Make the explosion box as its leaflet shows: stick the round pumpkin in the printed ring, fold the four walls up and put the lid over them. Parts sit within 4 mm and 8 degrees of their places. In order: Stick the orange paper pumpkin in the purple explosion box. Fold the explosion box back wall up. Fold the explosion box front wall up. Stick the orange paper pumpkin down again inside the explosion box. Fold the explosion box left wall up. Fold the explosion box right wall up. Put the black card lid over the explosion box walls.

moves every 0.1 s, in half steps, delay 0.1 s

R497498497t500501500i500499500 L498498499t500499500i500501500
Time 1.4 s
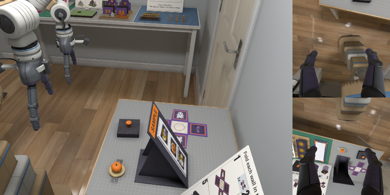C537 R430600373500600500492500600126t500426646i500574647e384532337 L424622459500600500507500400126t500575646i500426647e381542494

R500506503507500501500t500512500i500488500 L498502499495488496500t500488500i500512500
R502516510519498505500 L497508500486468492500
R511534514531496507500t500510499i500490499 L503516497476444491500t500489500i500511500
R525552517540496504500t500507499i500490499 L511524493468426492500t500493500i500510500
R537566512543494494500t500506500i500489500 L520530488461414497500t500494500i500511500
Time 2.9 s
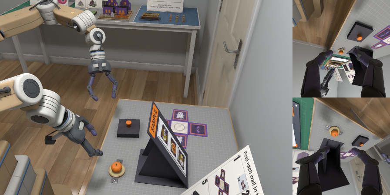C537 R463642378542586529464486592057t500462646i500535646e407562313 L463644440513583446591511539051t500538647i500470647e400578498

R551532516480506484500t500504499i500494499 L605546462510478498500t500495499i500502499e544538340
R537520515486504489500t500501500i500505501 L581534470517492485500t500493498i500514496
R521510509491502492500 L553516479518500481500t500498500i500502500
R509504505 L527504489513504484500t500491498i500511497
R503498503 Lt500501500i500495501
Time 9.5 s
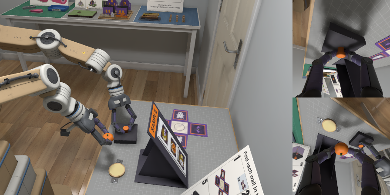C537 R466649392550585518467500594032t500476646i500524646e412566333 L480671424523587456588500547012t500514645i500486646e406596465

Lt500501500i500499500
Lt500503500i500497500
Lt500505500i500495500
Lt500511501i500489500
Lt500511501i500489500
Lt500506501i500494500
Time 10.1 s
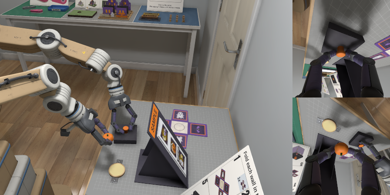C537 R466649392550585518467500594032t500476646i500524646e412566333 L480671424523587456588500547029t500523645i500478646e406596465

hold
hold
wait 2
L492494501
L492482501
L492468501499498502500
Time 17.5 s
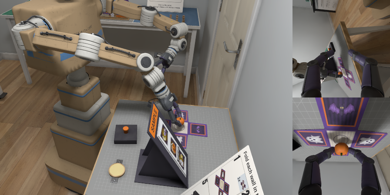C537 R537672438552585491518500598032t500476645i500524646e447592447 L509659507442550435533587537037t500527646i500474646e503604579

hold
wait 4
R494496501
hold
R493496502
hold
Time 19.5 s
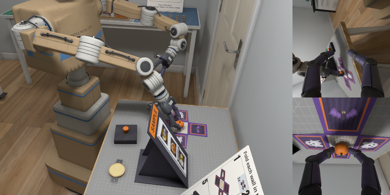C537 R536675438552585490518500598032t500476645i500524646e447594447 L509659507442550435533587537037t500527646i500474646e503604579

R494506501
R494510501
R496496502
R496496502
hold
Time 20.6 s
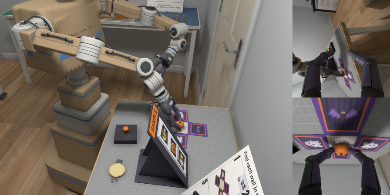C537 R536675438552585490518500598032t500476645i500524646e447594447 L509659507442550435533587537037t500527646i500474646e503604579

R496484502
hold
hold
R494496501
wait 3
R494500501
R494504501
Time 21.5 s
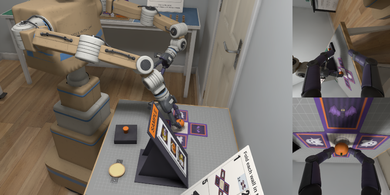C537 R536673438552585490518500598032t500476645i500524646e447593446 L509659507442550435533587537037t500527646i500474646e503604579

R496504499
R497502500
R496500502
R495500503
R493500502
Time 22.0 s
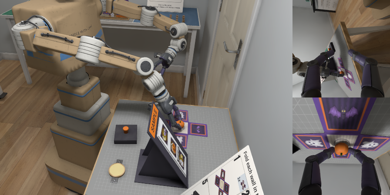C537 R536675438552585490518500598032t500476645i500524646e447594447 L509659507442550435533587537037t500527646i500474646e503604579

R494502501
hold
hold
R496496502
hold
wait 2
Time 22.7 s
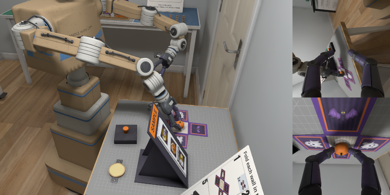C537 R536675438552585490518500598032t500476645i500524646e447594447 L509659507442550435533587537037t500527646i500474646e503604579

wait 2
Rt500507498i500490498
R494496501500502497500t500499500i500499500
Rt500498500i500502500
Rt500496500i500504500
Rt500493500i500508500
R494494501t500493500i500508500
Ri500505500
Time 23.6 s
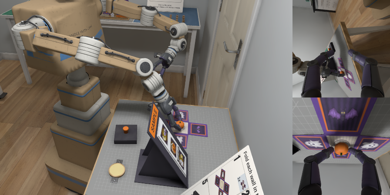C537 R536675438553584490519500598044t500469646i500530647e447594446 L509659507442550435533587537037t500527646i500474646e503604579

hold
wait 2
R496498502t500504501i500495500
R496500502
R496500502t500505500i500495500
Rt500506500i500495500
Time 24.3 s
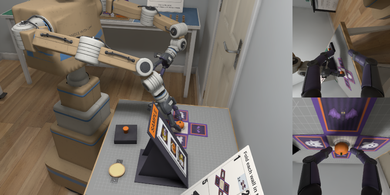C537 R536675438553584490519500598043t500470646i500530647e447594446 L509659507442550435533587537037t500527646i500474646e503604579

Rt500506500i500495500
Rt500505500i500495500
Rt500501499i500498499
Rt500506498i500491497
Rt500511496i500483494
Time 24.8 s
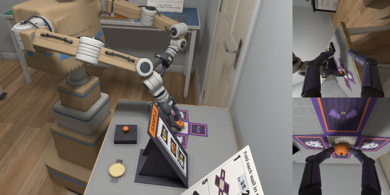C537 R536675438553584490519500598035t500474646i500526647e447594446 L509659507442550435533587537037t500527646i500474646e503604579

Rt500514496i500480494
hold
R496494502
R496492502t500513496
R496494502
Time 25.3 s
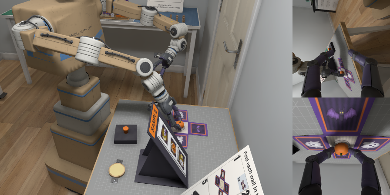C537 R537675438553584490519500598032t500476646i500524646e447594446 L509659507442550435533587537037t500527646i500474646e503604579

R494500501
R494506501
R496508499
R494506501
R496496502
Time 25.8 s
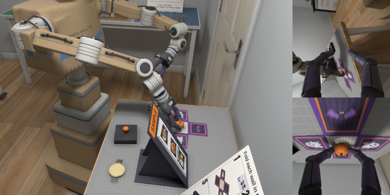C537 R537675438553584490519500598032t500476646i500524646e447595446 L509659507442550435533587537037t500527646i500474646e503604579

hold
hold
hold
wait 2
R494494501
R494490501
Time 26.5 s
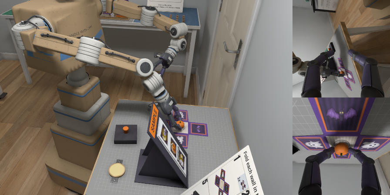C537 R537675438553584490519500598032t500476646i500524646e447594446 L509659507442550435533587537037t500527646i500474646e503604579

R494486501
R494484501
hold
hold
R496496502
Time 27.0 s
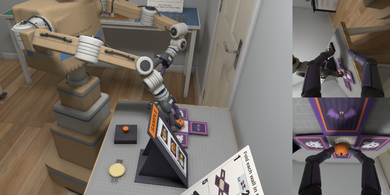C537 R536673438553584490519500598032t500476646i500524646e447593446 L509659507442550435533587537037t500527646i500474646e503604579

hold
R495496503
R482496516500492500500e493504484
R464496532500486500500e483490463
R444496553500478500500
R432494566500470500500
R423494566502464501500
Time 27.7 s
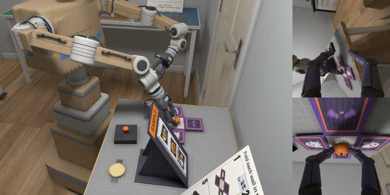C537 R529673446554584495508500600032t500476646i500524646e441588436 L509659507442550435533587537037t500527646i500474646e503604579

R418496560500462503500
R409498550500458503500
R403500537502456501500e450484447
R398500531502454501500
R401500530502452501500e445506448
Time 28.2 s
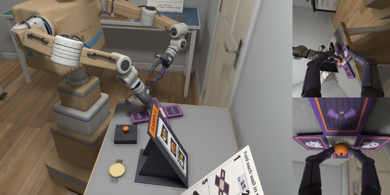C537 R507673459552584514473501596032t500476646i500524646e429583422 L509659507442550435533587537037t500527646i500474646e503604579

R400500532502452501500
R399500529502452501500
R402502529500454503500
R416502527502458501500
R440508521502470501500e471516482
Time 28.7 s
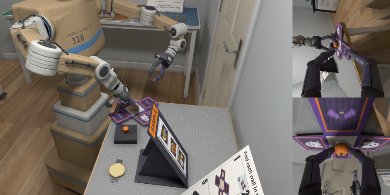C537 R482673467541585533437501577032t500476646i500524646e416585412 L509659507442550436533587537037t500527646i500474646e503603579

R466510511500484500500e485522490
R486508504499494502500e497516495
R495504503e503508500
Re504504501
hold
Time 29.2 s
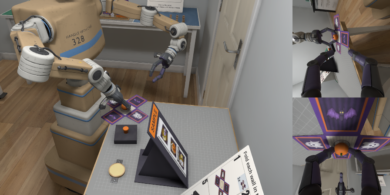C537 R475675469538585538429500570032t500476646i500524646e413588410 L509659507442550435533587537037t500527646i500474646e503604579

hold
hold
Rt500507498i500490497 L493498502t500503500i500497500
Rt500499500i500499500 L490502500e500504503
Rt500498500i500502500 L488506496t500503500e501506506
R499498502500500500500t500496500i500504500 L488506496
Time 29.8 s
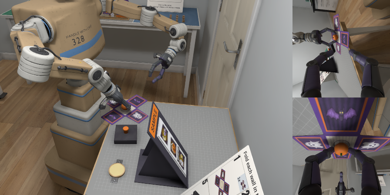C537 R475675469537585538429500570035t500474646i500525646e413588410 L508660506442550436533587537042t500529646i500471646e503604580

R499486502 L487508494
R497470500 L486512492
R495452496505508504500 L483514489
R488446490512520510500t500499500i500501500 L480516489
R478460480526538519500 L480516486
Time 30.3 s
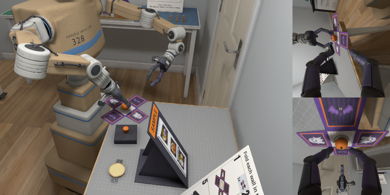C537 R474668468537584539434495575041t500471646i500528646e409584409 L506664503442550436533587537043t500530646i500471646e502607579

R470478468537552527500 L480518486
R463492460543564532500 L480518486
R461496459545566534500e428516478 L482516488
R460498460545568534500 L483514489
R461496459545568534500 L485514490
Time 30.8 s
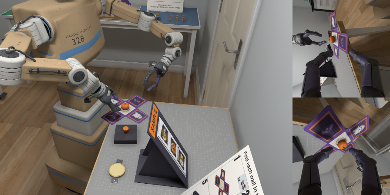C537 R465665458539578548487453587042t500470646i500529646e391587403 L502669499442550436533587537043t500530646i500471646e500611576

R460498460546568535500 L486510492
R462498461546564532500 L488508496
R460508460545556524500 L490506497
R463518463542542511500 L491504498
R466530465541524494500
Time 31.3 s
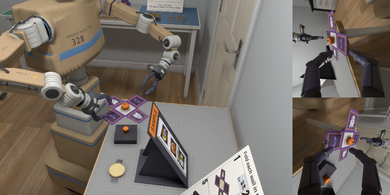C537 R457666449548569554538428558042t500470646i500529646e374592402 L500672496442550435533587537043t500530646i500471646e499612574

R471536472535508482500 L495500503
R479528481522502482500
R486516489512500489500
R494504498
hold
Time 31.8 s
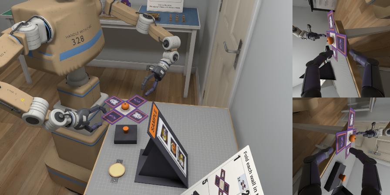C537 R451672443558550564534414537042t500470646i500529646e366598404 L500672496442550435533587537043t500530646i500471646e499613574

L496496502
hold
hold
L496496505
hold
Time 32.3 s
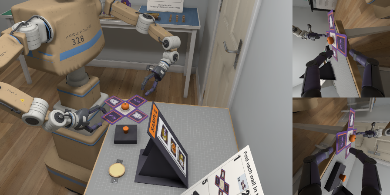C537 R451672443558550564534414538042t500470646i500529646e366598404 L499672496442550435533587537043t500530646i500471646e499613574

R500496503
R503496503501500498500
hold
hold
R499498504
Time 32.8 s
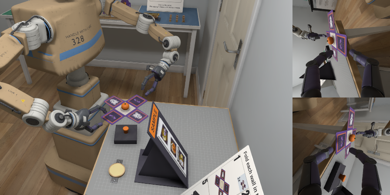C537 R452672443558550565533413537042t500470646i500529646e367598404 L500672496442550435533587537043t500530646i500471646e499613574

hold
R499500504t500505500i500496500 L495500503t500495500i500505500
R499508504 L493510502
R499518507i500496500 L492518501t500495500
R502520507t500505500i500496500 L491518498t500495500i500504500
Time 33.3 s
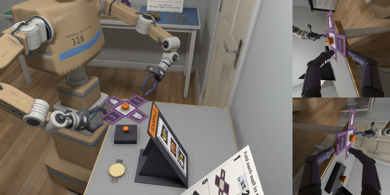C537 R452675444558550565533413537034t500475646i500526646e368599403 L499675496442550436533587537034t500525646i500475646e498614573

R504516508i500496500 L491516498t500495500i500504500
R507514511t500504500i500496500 L490514497t500495500i500504500
R507514511t500504500i500496500 L490514497t500495500i500504500
R508510512t500504500i500496500 L489510494t500495500i500504500
R507506513t500504500i500496500 L488506493t500495500i500504500
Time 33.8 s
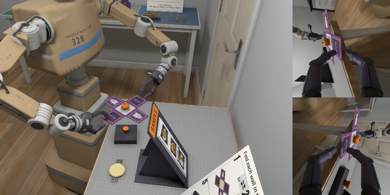C537 R454679446558550565533413537022t500481646i500520646e372601403 L497679494442550436533587537021t500517646i500480646e496616570

R507502513t500504500i500496500 L486502492t500495500i500504500
R508498512t500504500i500496500 L488498493t500495500i500504500
R507498511t500504500i500496500 L488496496t500495500i500504500
R505498509t500504500i500496500 L490496497t500495500i500504500
R502496507t500504500i500496500 Lt500495500i500504500
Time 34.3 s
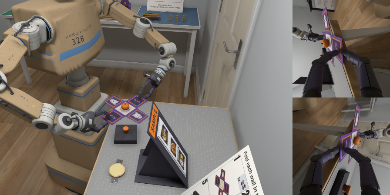C537 R456680448558550565533413537011t500487646i500514646e375602403 L495680491442550436533587537007t500510646i500486646e495617569

R501496506t500504500i500496500 Lt500495500i500504500
Rt500504500i500496500 L495496503i500504500
Rt500504500i500496500 Lt500499499i500502499
Rt500505500i500496500 Lt500493496i500510495
Rt500503498i500495498 Lt500488493i500518491
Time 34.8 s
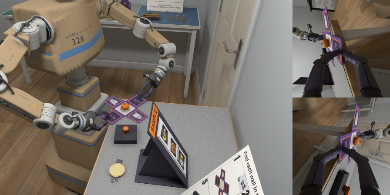C537 R456680449558550565533413537002t500492646i500510647e375602403 L495680491442550435533587537000t500506646i500489646e495617569

Rt500508495i500486493 Lt500485492i500521489
Rt500513492i500478488 Li500520490
Lt500487493
hold
R499492502 L497492503
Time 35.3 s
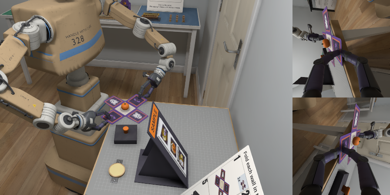C537 R457680449558549565533413537000t500494645i500509646e375602403 L494680491442549435533587537000t500504645i500490646e494617569

R499484502 L496482502
R502472504 L494470501
R504464508 L491462498
R510458513 L487460494
R513458518 L482458491
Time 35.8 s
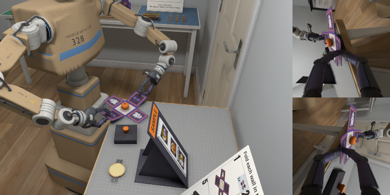C537 R458673450558550565533413537000t500495644i500508645e372600403 L493673490442550435533587537000t500504644i500491645e497615572

R516460521 L479460485
R518462525 L477462481
R520470526 L475470480t500490495
R521476528 L475476480
R518482525t500509497i500479489 L475482483
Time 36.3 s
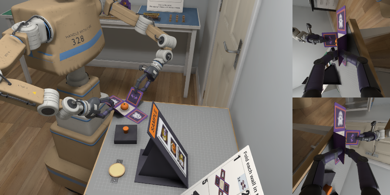C537 R463666455558550565533413537000t500496643i500509646e374598403 L489666484442550436533587537000t500503644i500490646e497615573

R514488521 L480486486i500521489
R507492513 L488492493
L493494497
Lt500492497
hold
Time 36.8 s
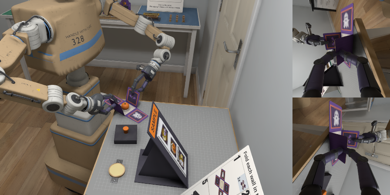C537 R464665457558550564534414537000t500496644i500510647e376598402 L487664482442551436534586538000t500502644i500489647e497615572

Rt500506497i500480489 Lt500493497i500520490
R500496503t500503499i500491496 L496496505t500497499i500509497
R499496502t500499500i500501500 Lt500501500i500499500
R500496503t500497500i500503500 Lt500503500i500497500
R502496504503500497500t500495501i500504500 L494496501495500503500t500505500i500496499
R504496508505500494500t500483502i500512499 L493496499493500505500t500518502i500488499
R505496509508500493500t500480502i500513499 L491496495493500505500t500522502i500488499
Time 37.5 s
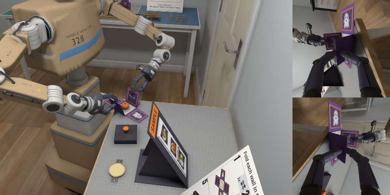C537 R465664458558549565532413536005t500492644i500514648e376599403 L486664482441548435532588536006t500506643i500484647e497616572

R508496512508500493500t500480501i500508499 L489496494492500507500t500521502i500493500
R509494515509500492500t500487501i500502500 L488494493490498510500t500514501i500499500
R510492516512500489500t500492501i500499500 L485492490488500511500t500508500
R512490517513500487500t500497501 L483488489486500511500t500503500
R512490517513500487500t500500501 L483488489486500511500t500499500i500501500
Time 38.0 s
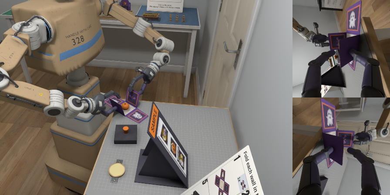C537 R467663461561538569525408529038t500468646i500523647e378602403 L484663479438538431526592529039t500532646i500476647e495618570

R512492517512500489500t500503500 L485492490487500510500t500497501
R507494513509502492500t500505500 L487494494491500508500t500495501
R504496508507502495500t500506500 L491496498493500505500t500495500
R501496506503500497500t500506500 L496496502t500495500
L495496503499500502500t500495500
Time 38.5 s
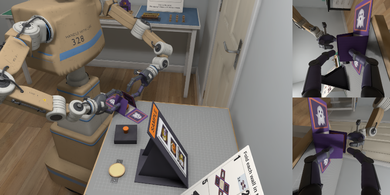C537 R470662463564528571519404521034t500472646i500523647e380605403 L481662476436528429519596521035t500528647i500477647e493619568

Rt500504499 Lt500496500
L496496505t500497500
hold
R494498495t500491500i500509500 L498496506t500508500i500491500
R483500483496500505500t500488500 L502498510501500498500t500511499
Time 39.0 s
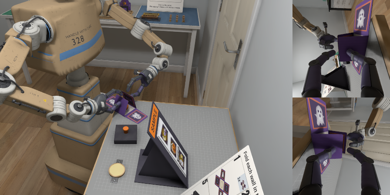C537 R470662463564528572518404521029t500478646i500523647e380605403 L481662476436527429518596521029t500523646i500477647e493619568

R468498466488500511500t500488500 L506498515503500497500t500511499
R453492449481500518500t500492500 L511498522505500494500t500507499
R452478448471500526500t500499500 L517498529508500493500t500502500
R464460465460498537500t500502500 L524494534509500492500t500498501
R484446487448496545500t500503500e522444495 L530492539510500490500e511486509
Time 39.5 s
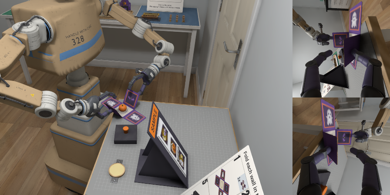C537 R460660453559548565532412535051t500465646i500532647e368596403 L485662481437533430522594525050t500535646i500468647e496618572

R505440509438490548500t500502500e592426494 L532492544512500489500t500498500e516482518
R519446521436478541500e644408506 L533494545513500490500
R530466532442458528500e665414522 L533496545510500490500
R537486540448440517500e667424545 L532500544509500492500e515476517
R541498548453428511500e661434565 L530502542505500494500e514478514
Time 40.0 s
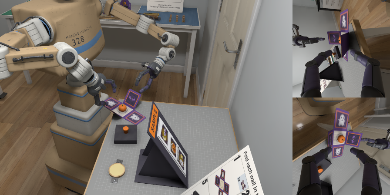C537 R463651455527588539541453578048t500467646i500532647e399577406 L494662491441545433530589534048t500532646i500468647e500613578

R538506549455426508500 L529506541505500497500e509482508
R539506550457422506500 L524506537
R536506547459426506500 L519504531503500497500
R535506546462430505500 L512502523
R527504537469444503500 L506500515
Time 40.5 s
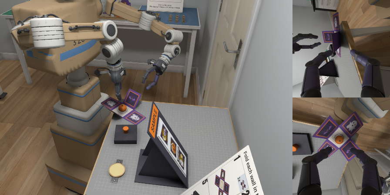C537 R473653466503599512482489598048t500467646i500532647e431565430 L502664499442549435533587537048t500532646i500468647e502610580

R515502523482466501500 L498498509
R505500509490484500500
hold
R499498502
hold
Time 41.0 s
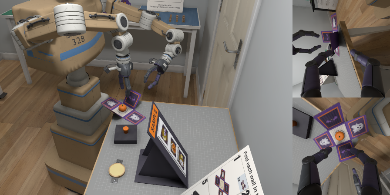C537 R476654470500600500461500592048t500467646i500532647e436564439 L503665501442549435533587537048t500532646i500468647e502610580

hold
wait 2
R496498499
R494498498
hold
R497498500
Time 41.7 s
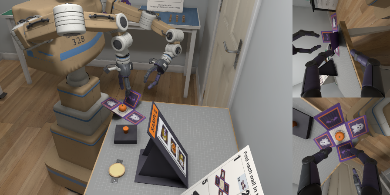C537 R476654470500600500461500592048t500467646i500532647e436564438 L503665501442549435533587537048t500532646i500468647e502610580

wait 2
R493522497
R488548490
R484570485e510542488
R487576484e510546488
R490568490e512544494
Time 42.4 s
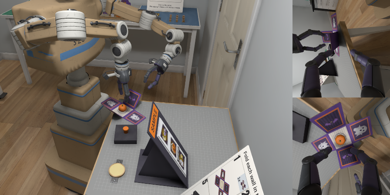C537 R474665467500600500461500592048t500467646i500532647e438571436 L503665501442549435533587537048t500532646i500468647e502610580

R494552498
R496532502
R497514500
hold
hold
